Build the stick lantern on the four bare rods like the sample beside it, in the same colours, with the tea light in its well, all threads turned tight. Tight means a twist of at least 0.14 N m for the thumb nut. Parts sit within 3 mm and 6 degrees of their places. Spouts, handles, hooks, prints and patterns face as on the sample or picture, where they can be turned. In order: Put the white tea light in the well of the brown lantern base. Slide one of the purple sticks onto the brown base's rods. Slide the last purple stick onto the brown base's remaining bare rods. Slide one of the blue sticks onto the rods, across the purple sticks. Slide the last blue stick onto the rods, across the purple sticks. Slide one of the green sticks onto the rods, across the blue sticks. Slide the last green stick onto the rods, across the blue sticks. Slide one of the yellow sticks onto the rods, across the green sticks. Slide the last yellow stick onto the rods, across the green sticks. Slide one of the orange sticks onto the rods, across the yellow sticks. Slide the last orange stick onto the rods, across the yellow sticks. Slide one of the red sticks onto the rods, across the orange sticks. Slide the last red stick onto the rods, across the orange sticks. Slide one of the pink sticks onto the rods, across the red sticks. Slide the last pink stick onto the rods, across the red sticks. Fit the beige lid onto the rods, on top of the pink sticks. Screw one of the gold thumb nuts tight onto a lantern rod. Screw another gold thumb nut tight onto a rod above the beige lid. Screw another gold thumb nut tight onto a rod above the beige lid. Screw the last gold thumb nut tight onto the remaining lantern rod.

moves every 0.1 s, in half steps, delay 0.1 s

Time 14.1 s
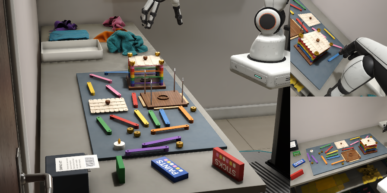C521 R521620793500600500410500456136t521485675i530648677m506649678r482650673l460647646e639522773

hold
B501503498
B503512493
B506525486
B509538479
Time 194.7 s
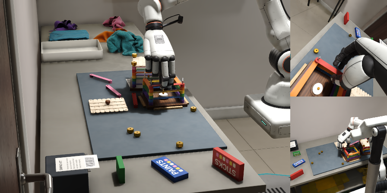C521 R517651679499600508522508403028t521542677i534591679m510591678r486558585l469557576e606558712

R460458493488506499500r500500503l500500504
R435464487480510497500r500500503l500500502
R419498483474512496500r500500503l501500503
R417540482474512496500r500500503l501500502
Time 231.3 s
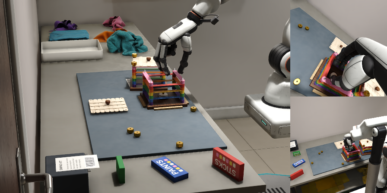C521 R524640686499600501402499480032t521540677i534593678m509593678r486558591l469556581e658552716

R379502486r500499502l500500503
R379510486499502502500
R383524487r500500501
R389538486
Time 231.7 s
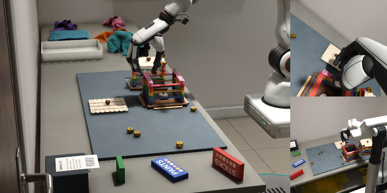C521 R498641683501600501402501480032t521540677i534593678m509593678r486557593l469556584e632551712

R393552487
R399562489499502504500
R408566490
R421564489
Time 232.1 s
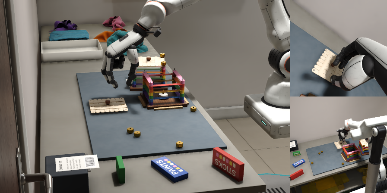C521 R475653680501600501402501481032t521540677i534593678m509593678r486557594l469556584e607558708

R443548493499502504500
R468532496
R488512499
hold
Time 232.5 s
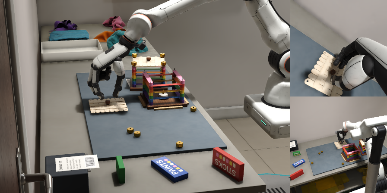C521 R464663679501600501402501482032t521540677i534593678m509593679r486557594l469556584e593565706

hold
R502498501
R500500500
R500512500
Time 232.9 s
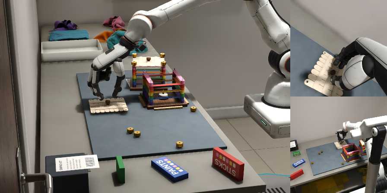C521 R464663679500600501402500482032t521540677i534593678m509593678r486557594l469556584e593565706

R502524501
R503528500
R502520501
R502510501
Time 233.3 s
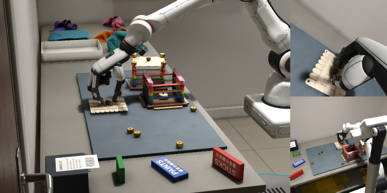C521 R464668678500600501402500482032t521540677i534593678m509593679r486557594l469556584e592566706

hold
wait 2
Rt500504500i500496500m500496500
Rt500506500i500493500m500494500
Rm500494500
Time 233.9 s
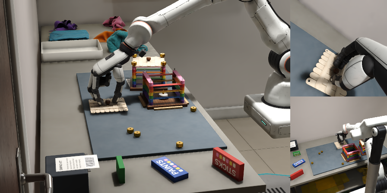C521 R464669679500600501402500482029t521541677i534591679m509591679r486557594l469556584e591566706

Rt500506499i500493499m500494499
Rt500506499i500493499m500494499
Rt500505500i500494500m500494500
Ri499500500m499500500
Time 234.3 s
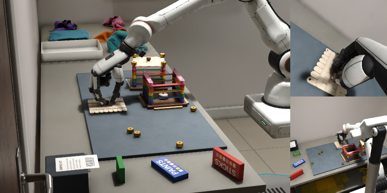C521 R464669679500600501402500482014t521548676i534583678m509584678r486557594l469556584e591566706

Rt500504500m500502500
Rt500505500
Rt500506500i500501500
Rt500503500
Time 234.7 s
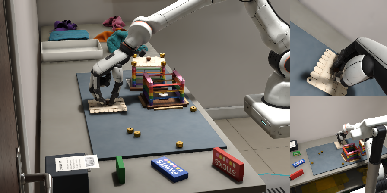C521 R464669679500600501402500482012t521551677i533584678m509585678r486557594l469556584e591566706

Rt501509497i499494498m499494498r500500498l501500499
Rt502518493i498489496m499489495r500500496l501500496
Rt503526490i498485495m499486494
Rt503525490r500500496l501501496
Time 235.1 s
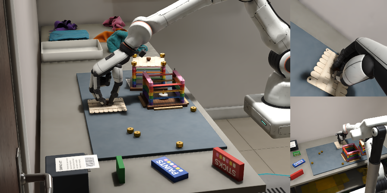C521 R464669679500600501402500482007t522554676i533583678m508583677r486557591l470556582e591566706

R502494501r499500496l501501497
R502488501r499500496l501501497
R502476501r500501496l500501497
R502468501r500501496l500501497
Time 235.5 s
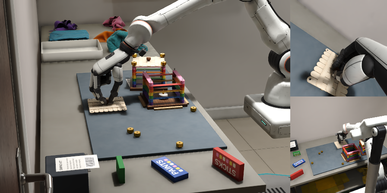C521 R464667679500600501402500482006t522555676i534582678m508582677r486557586l470557578e592566706

R502476501
Rt502524491i497486495r500501496l500501497
hold
hold
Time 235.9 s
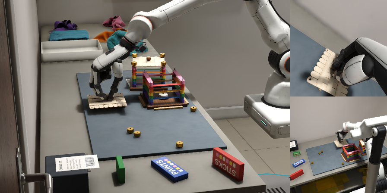C521 R464664679500600501402500482006t522555676i534582678m508582677r486558582l469559574e593565706

Rr499502498l500501498
hold
R503496500
hold
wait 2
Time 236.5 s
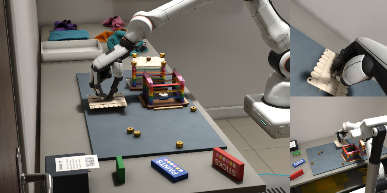C521 R464664679500600501402500482006t522555676i534582678m508582677r486560579l469560572e593565706

R514476505
R527452510
R549424518
R570412523498498499500
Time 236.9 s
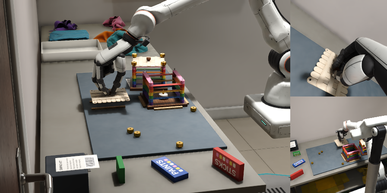C521 R468657680499600500402499482006t522555676i534582678m508582677r486560579l469560572e597563707

R583402528
R589412530
R601438534
R612468537500500497500
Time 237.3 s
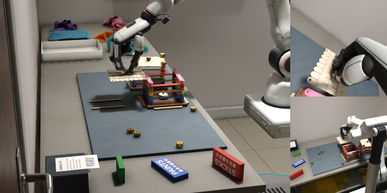C521 R486638685498600499402498481006t522555676i534582678m508582677r486560579l469560572e617554710

R619488540
R615500539500498497500
R589508530
R557514520
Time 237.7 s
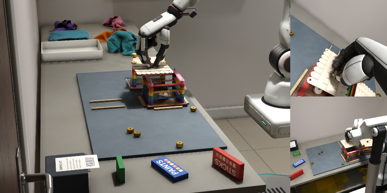C521 R510636693497600499402497481006t522555676i534582678m508582677r486560579l469560572e642550714

R526512509
hold
hold
hold
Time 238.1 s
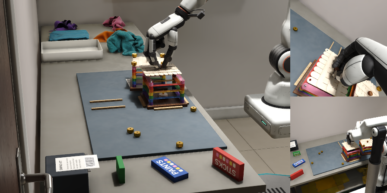C521 R515638695498600499402498480006t522555676i534582678m508582677r486560579l469560572e649551714

R502498501i496485495m500490496r500501500l501498502
hold
Rl501498502
Ri497485494l502498502
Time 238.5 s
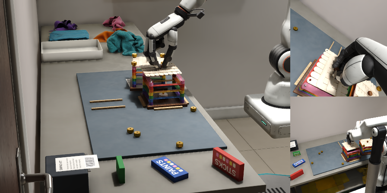C521 R515638695499600499402499480006t521555676i533582678m509582677r486560580l469558573e648551714

Ri498487495m500489495
Rl502498502
hold
hold
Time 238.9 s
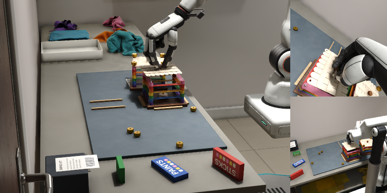C521 R515638695499600499402499480006t522555676i534582678m509582677r486561580l470556575e648551714

hold
R514508501499502502500
R527516500499504502500
R522514501499504502500
R506508502
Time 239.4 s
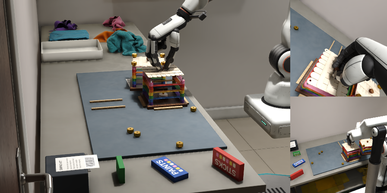C521 R518639695498600499402498482006t522555676i534582678m509582677r486561580l470555575e651551714

R499506502
R496506502
R498506503
R498506503
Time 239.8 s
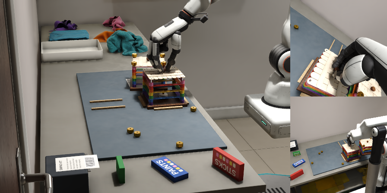C521 R518641695498600498402498483006t522555676i534582678m509582677r486561580l470555575e651551714

R499506502
R500508500
hold
hold
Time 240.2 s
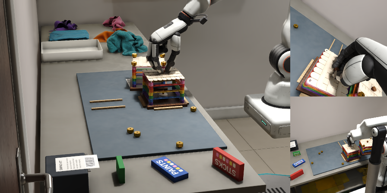C521 R518643695498600498402498483006t522555676i534582678m509582677r486561580l470555575e650551714

hold
R502504501
R502508501
hold
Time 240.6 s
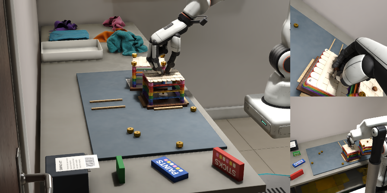C521 R518644695498600498402498483006t522555676i534582678m509582677r486561580l470555575e650551714

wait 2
Rt501513496i498494498m500494498l500499501
Rt501500500i500499500m500499500l500500501
Rt500499500i500501500m500501500l500501500
R500500500t500499500i500502500m500502500l501501500
Rt500499500i500502500m500503500l501500500
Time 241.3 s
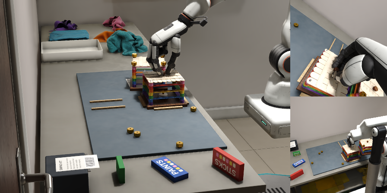C521 R518644695498600498402498483009t522552677i535583678m509583678r486561580l469556575e650551714

Rt500498500i500503500m500503500
Rt500489500i500508500m500509500r500497504l501500502
Rt499483500i499512500m500512500r500496505l500500505
Rt499482499i499508500m500508500r500498509l501499504
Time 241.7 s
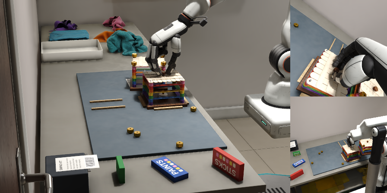C521 R518644695498600498402498483021t522547676i534589678m510590678r486559582l470555576e650551714

Rt499485499r500499507l501500502
Rr500499505l501500502
Rt500497500r500500503l501500503
R502496501t501505501r500500503
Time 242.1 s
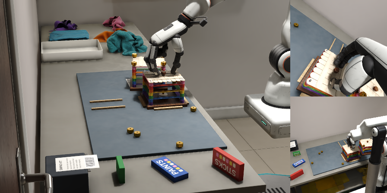C521 R518644695498600498402498483044t521530675i533595678m510596678r486557590l470555580e650551714

R502492501t501507501r500500503l500500503
R500488500t500507501
R499486502l500501502
R500490500
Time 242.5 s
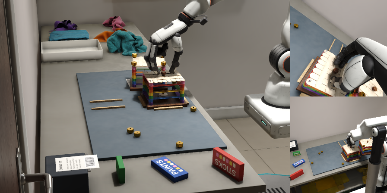C521 R518643695498600498402498483037t521537677i533595678m510596678r486557594l470555584e650551714

R502494501
hold
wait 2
R500496500
R500484500e498486499
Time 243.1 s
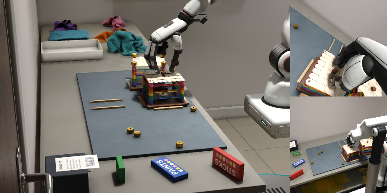C521 R518642695498600498402498483036t521538677i533595678m510596678r486557594l470556585e651551714

R500468500e498468499
R500454503e500456500
R502448501e500456500
R502446501e502456501
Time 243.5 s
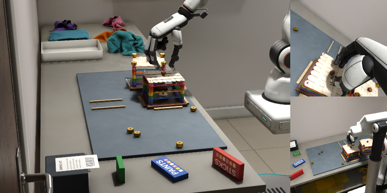C521 R518636695498600498402498483036t521538677i533595678m510596678r486557594l470556585e651545714

R502450501e500458500
R502458501e498458499
R500460500e497458500
R500460500e497458500
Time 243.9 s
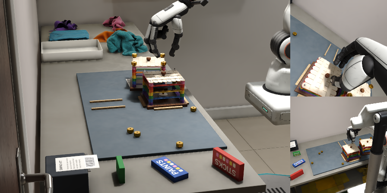C521 R518625695498600498402498483036t521538677i533595678m510596678r486557594l470556585e651536714

R500458500e498458499
R502462501e498458499
R502474501e496460499
R502488501
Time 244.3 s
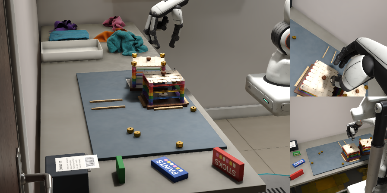C521 R518616695498600498402498483036t521538677i533595678m510596678r486557594l470556585e651527714

hold
hold
hold
hold
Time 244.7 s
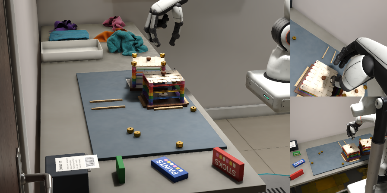C521 R518615695498600498402498483036t521538677i533595678m510596678r486557594l470556585e651524714

R505506496500494500500t500499500i500501500m499501500
R513516489500488500500
R523530479500478500500
R530540472500468500500
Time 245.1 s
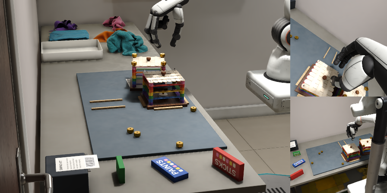C521 R519617694498600499402498478037t521537677i533596678m509596678r486557594l470556585e651524714

R534548468500462500500
R538552465500460500500
R540554462500458500500
R540556462500458500500
